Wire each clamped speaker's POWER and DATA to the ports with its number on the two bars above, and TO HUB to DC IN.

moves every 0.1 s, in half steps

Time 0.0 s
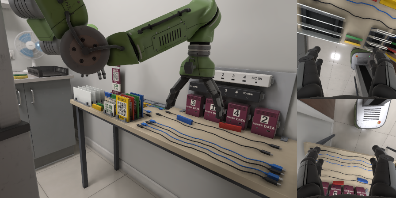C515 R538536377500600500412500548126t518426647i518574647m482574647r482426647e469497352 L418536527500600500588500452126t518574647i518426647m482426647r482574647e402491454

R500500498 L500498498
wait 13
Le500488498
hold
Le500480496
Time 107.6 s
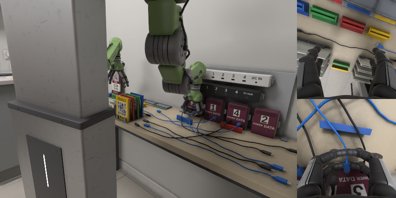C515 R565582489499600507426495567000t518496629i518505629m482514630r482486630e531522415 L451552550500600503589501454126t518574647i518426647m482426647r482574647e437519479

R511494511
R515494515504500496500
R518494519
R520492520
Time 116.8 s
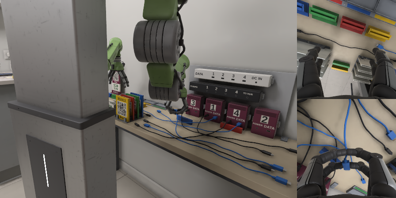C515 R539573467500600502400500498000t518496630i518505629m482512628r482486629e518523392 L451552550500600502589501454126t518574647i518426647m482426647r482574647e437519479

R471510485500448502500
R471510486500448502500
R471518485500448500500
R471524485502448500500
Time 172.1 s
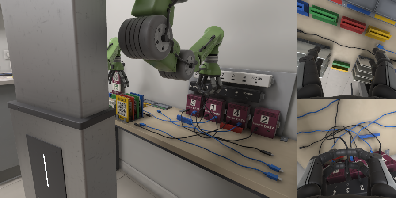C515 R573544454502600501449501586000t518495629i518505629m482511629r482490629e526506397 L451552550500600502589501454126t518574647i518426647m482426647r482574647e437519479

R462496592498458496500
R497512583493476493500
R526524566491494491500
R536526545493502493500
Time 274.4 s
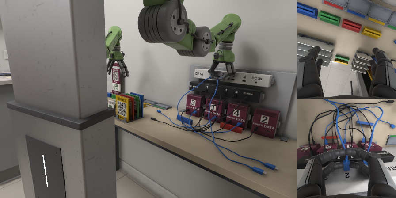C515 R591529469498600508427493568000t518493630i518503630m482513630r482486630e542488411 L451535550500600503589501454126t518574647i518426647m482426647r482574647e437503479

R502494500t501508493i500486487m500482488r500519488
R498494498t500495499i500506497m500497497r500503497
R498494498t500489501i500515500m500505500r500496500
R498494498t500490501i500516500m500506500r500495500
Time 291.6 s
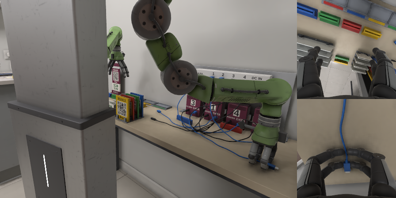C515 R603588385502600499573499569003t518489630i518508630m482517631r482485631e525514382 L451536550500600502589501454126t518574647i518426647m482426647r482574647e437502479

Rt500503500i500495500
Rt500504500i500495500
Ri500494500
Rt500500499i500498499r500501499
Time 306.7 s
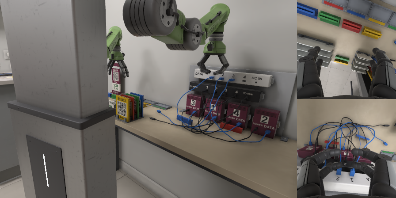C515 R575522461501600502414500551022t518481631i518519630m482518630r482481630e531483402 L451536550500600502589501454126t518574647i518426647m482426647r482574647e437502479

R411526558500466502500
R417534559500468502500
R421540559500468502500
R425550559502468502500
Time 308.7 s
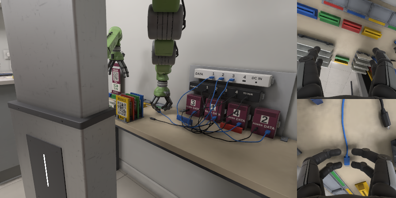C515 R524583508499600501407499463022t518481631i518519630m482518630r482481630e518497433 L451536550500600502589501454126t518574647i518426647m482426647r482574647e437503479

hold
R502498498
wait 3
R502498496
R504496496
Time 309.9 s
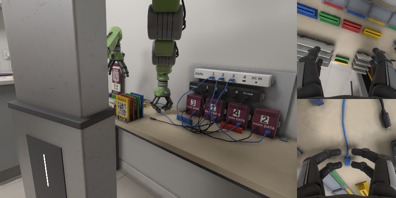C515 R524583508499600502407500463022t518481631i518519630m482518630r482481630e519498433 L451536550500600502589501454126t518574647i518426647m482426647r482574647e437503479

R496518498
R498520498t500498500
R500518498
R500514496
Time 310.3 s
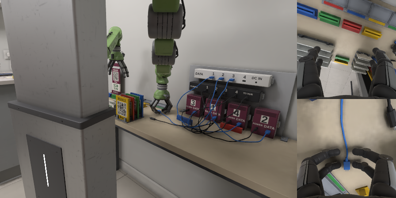C515 R524587508499600501407500463026t518479631i518521630m482521631r482479630e519497435 L451536551500600502589501454126t518574647i518426647m482426647r482574647e437503479

R502508496
R500504496
hold
R500502496
hold
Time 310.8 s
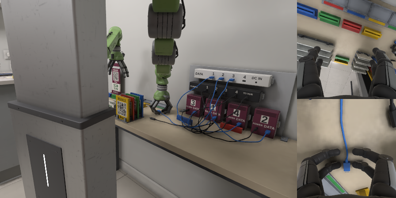C515 R524588508499600501407500463026t518479630i518521630m482521631r482478630e519497435 L451536550500600502589501454126t518574647i518426647m482426647r482574647e437503479

hold
Rt500506500i500496500m500495500r500505500
hold
Ri500496500m500495500
Rt500502501i500496501m500495500r500505500
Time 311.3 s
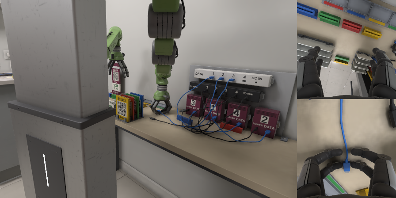C515 R524588508499600501407500463017t518485630i518517630m482517630r482483630e519497435 L451536550500600502589501454126t518574647i518426647m482426647r482574647e437503479

Ri500496501m500495500
Rt500502501i500496501r500505501
Rt500503500i500495500m500501500r500499500
Rt500503500i500495500
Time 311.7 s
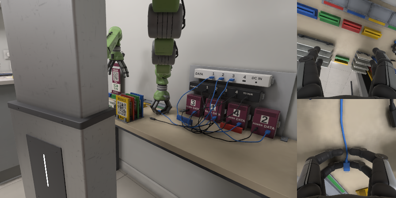C515 R524588508499600502407500463010t518487630i518513630m482515631r482485631e519497435 L451536550500600502589501454126t518574647i518426647m482426647r482574647e437503479

Rt500503500i500495500
Rt500503501i500496501
Rt500503501i500496501
Rt500503500i500495500
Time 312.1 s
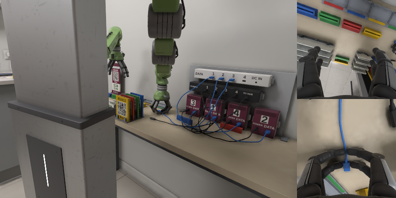C515 R524588508499600501407500463002t518490631i518508631m482516631r482483631e519497435 L451536550500600502589501454126t518574647i518426647m482426647r482574647e437503479

Rt500503500i500495500
Rt500504500i500495500
Rt500503497i500494496m500494497r500506497
Rt500511492i500482487m500481489r500519489
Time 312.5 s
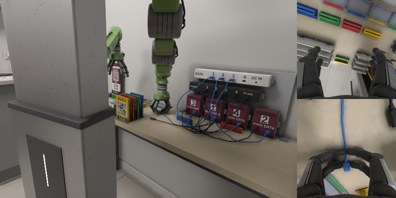C515 R524588508499600501407500463000t518491631i518507631m482515630r482484630e519497435 L451536550500600502589501454126t518574647i518426647m482426647r482574647e437503479

Rt500518485i500472476m500472480r500528480
R502500498t500520484i500470473m500471477r500530477
Rt500518485i500471475
Rt500518486m500471478
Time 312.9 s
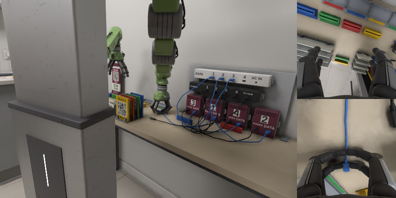C515 R524588508499600501407500463000t518493629i518505629m482513629r482485629e519497435 L451536550500600502589501454126t518574647i518426647m482426647r482574647e437503479

hold
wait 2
Rr500531477
R502484496
R503456494500502500500
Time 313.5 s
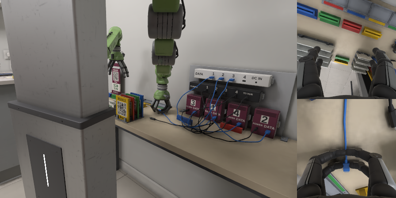C515 R524586508499600502407500464000t518494629i518504629m482513629r482485630e519498434 L451536551500600502589501454126t518574647i518426647m482426647r482574647e437503479

R512430481500508500500
R525412464500516500500e506500451 Le500500502
R536408449500522500500
R543408440500526500500
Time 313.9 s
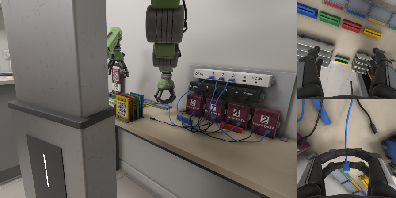C515 R530568500499600503403500476000t518494629i518504629m482513629r482485630e519499424 L451536550500600502589501454126t518574647i518426647m482426647r482574647e437503479

R547412436498528500500
R549414436498528500500
R549418436498528500500
R548418434496528500500
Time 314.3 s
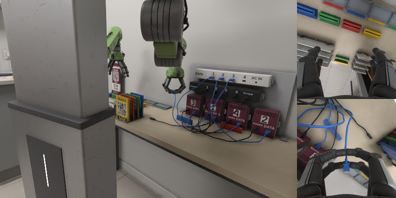C515 R539552489500600504400500493000t518494629i518504629m482513629r482485630e521497411 L451536550500600502589501454126t518574647i518426647m482426647r482574647e437503479

R550420431496528500500
R554422429498528500500
R558428427498528500500
R562434426498530500500
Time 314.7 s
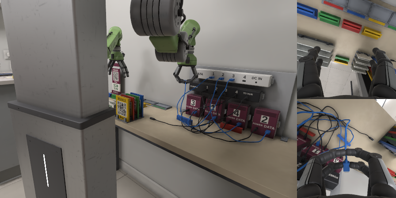C515 R552533472500600503401499517000t518494629i518504629m482513629r482485630e523493402 L451536550500600502589501454126t518574647i518426647m482426647r482574647e437503479

R568444426496530500500
R576452423496530500500
R582464423498530500500
R586476422498530500500
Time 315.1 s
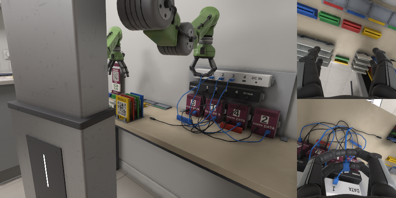C515 R566525459500600503406499535000t518494629i518504629m482513630r482485630e524487396 L451536550500600502589501454126t518574647i518426647m482426647r482574647e437503479

R588486422498532498500
R590492424498534498500
R595498434498534500500
R602506447500534502500
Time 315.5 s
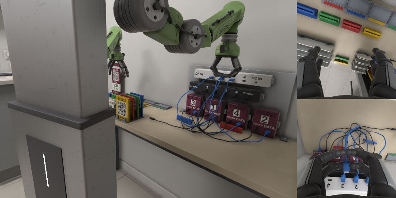C515 R588523442500600503420498559000t518494629i518504629m482513630r482485630e529485394 L451536550500600502589501454126t518574647i518426647m482426647r482574647e437503479

R596514476502528502500
R581524513504516504500
R559526533506508505500
R539522533
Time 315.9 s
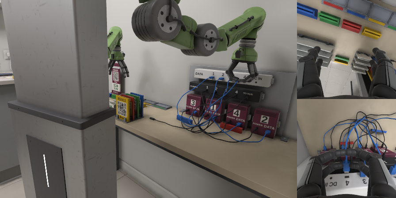C515 R603528445496600506427493568000t518494629i518504629m482513630r482485630e543487400 L451536550500600502589501454126t518574647i518426647m482426647r482574647e437503479

R520514522
hold
R500498500
hold
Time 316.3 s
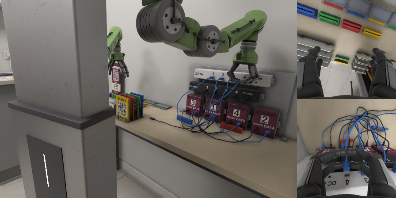C515 R605529447497600506427493568000t518494629i518504629m482513630r482485630e545488402 L451536550500600502589501454126t518574647i518426647m482426647r482574647e437503479

hold
hold
hold
R496500500
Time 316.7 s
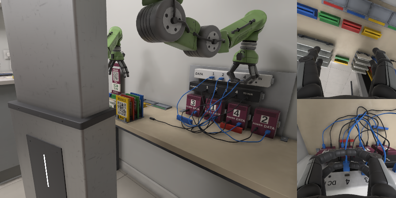C515 R605529448497600506427493568000t518494629i518504629m482513630r482485630e545488402 L451536550500600502589501454126t518574647i518426647m482426647r482574647e437503479

hold
R498500498
hold
hold
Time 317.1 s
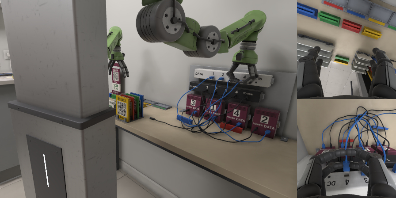C515 R605530448497600506427493568000t518494629i518504629m482513630r482485630e545488402 L451536550500600502589501454126t518574647i518426647m482426647r482574647e437503479

R504496504
R509492507
R507496507
R505500506
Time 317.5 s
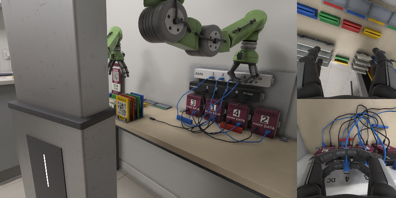C515 R607529449497600506427493568000t518494629i518504629m482513630r482485630e547487403 L451536550500600502589501454126t518574647i518426647m482426647r482574647e437503479

R504502504
R504502504
R504500504502500500500
R504498504
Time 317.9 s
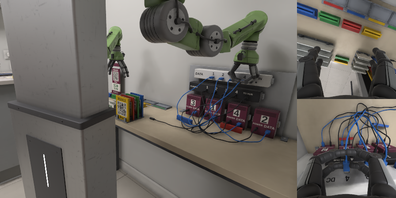C515 R607529450496600507427492568000t518494629i518504629m482513630r482485630e548488404 L451535550500600503589501454126t518574647i518426647m482426647r482574647e437503479

R507496507502500498500
R509496509
R511496511m500470477
R513496515502500498500i500472476
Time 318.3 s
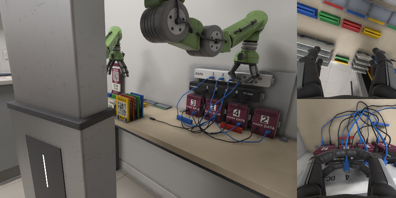C515 R608529451497600508427493568000t518494629i518504629m482513630r482485630e549488405 L451535550500600503589501454126t518574647i518426647m482426647r482574647e437503479

R516496517m500470476
R515496515t501518486
Rt501519485i500471474
hold
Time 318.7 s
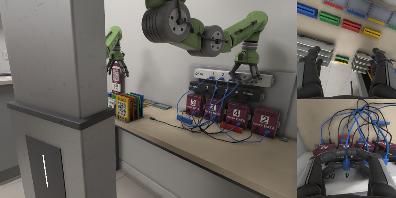C515 R609529452498600508427493568000t519493630i518504630m482513630r482485630e550488405 L451535550500600503589501454126t518574647i518426647m482426647r482574647e437503479

hold
hold
R504494504t499517486i500474477m500472478r500528479
R500494500t499507493i500488489m500483489r500517489
R500494498t500493500i500507499m500499498r500502498e498490498
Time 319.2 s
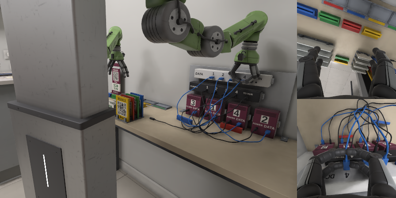C515 R609529452498600508427493568000t519492629i518505630m482513630r482485630e549488405 L451536550500600502589501454126t518574647i518426647m482426647r482574647e437503479

R498494498t499489500i500514500m500505500r500496500
Rt499488502i500516502m500506501r500495501
R498490496i500511502m500506501
R487474485496500500500t500498501i500504501m500502501
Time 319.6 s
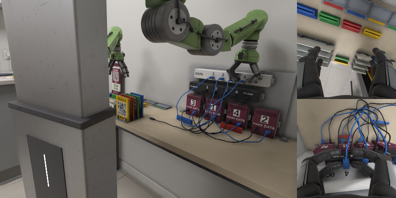C515 R609528452498600508427493568023t518480631i518520631m482519631r482481631e549487405 L451536550500600502589501454126t518574647i518426647m482426647r482574647e437503479

R470458475494498499500i500499500r500500499
R437458471492486495500i500499500m500499500r500501500
R406472478492472495500
R389490498494462497500
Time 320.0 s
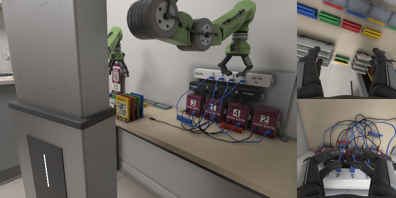C515 R594521447501600503418499558022t518481631i518519631m482519631r482481631e539483400 L451536550500600502589501454126t518574647i518426647m482426647r482574647e437503479

R387506518496456500500
R388516532498454502500
R393522539498454502500
R395526541500454502500
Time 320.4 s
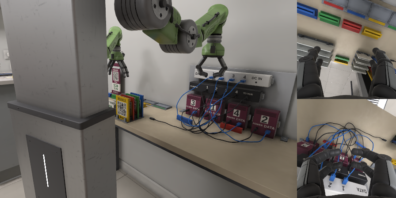C515 R571524454501600502404501528022t518481631i518519631m482519631r482482631e526485396 L451536550500600502589501454126t518574647i518426647m482426647r482574647e437502479

R395530539500454502500
R397538537500452502500
R401548535500452502500
R409560534502454502500
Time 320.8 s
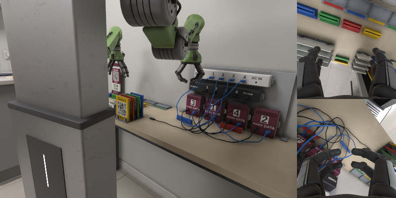C515 R549533463500600501400500493022t518481631i518519631m482519631r482482631e520490393 L451536550500600502589501454126t518574647i518426647m482426647r482574647e437503479

R417572533502454502500
R424580531500454502500
R430586526500454502500
R432588526502456502500
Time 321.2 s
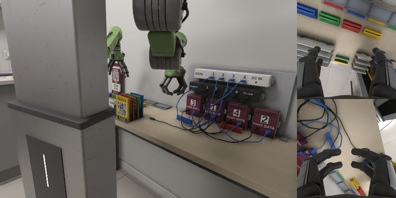C515 R533551469499600500408500460022t518481631i518519631m482519631r482482631e517498394 L451536550500600502589501454126t518574647i518426647m482426647r482574647e437502479

R434590526502456502500
R436592526502456502500
R440590525502456502500
R450584522502462502500
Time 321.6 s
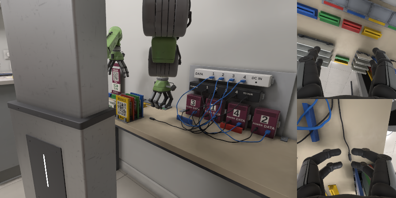C515 R521568474499600500424499435022t518481631i518519631m482519631r482482631e516504397 L451536550500600502589501454126t518574647i518426647m482426647r482574647e437503479

R461576515504472502500
R477562508504482502500
R488544503502492500500
R496524500502496500500
